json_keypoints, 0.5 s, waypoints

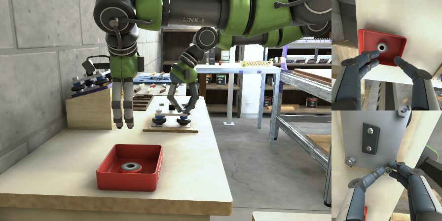R 548 7 68, 0 0 -100, -82 -57 0, 7, tips 0 -13 144, 12 11 146, -12 11 146. L 562 366 125, 0 0 -100, 38 -93 0, 32, tips 0 25 145, 12 -25 146, -12 -25 147. Base. Camera 259 896 291, 36 -90 -24, -93 -37 0
{"right": {"points": [548.5, 6.3, 188.4, 559.3, 14.2, 68.4, 537.4, -0.9, 68.4], "thumb": [0.0, -12.5, 144.5], "index": [11.5, 11.1, 146.3], "middle": [-11.5, 11.2, 146.4]}, "left": {"points": [562.2, 366.9, 245.2, 572.2, 342.1, 125.3, 552.5, 390.7, 125.1], "thumb": [0.0, 24.8, 144.9], "index": [11.5, -24.5, 146.5], "middle": [-11.5, -24.8, 146.5]}, "base": [0.0, 0.0, 0.000]}

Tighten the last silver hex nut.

{"right": {"points": [549.0, 6.1, 191.3, 560.4, 14.8, 71.3, 537.3, -2.5, 71.4], "thumb": [0.0, -14.9, 144.6], "index": [11.5, 12.7, 146.3], "middle": [-11.5, 13.0, 146.5]}, "left": {"points": [562.6, 367.0, 245.1, 572.4, 342.2, 125.2, 552.7, 390.8, 125.0], "thumb": [0.0, 24.9, 144.9], "index": [11.5, -25.0, 146.4], "middle": [-11.5, -24.6, 146.5]}, "base": [0.1, 0.0, 0.000]}
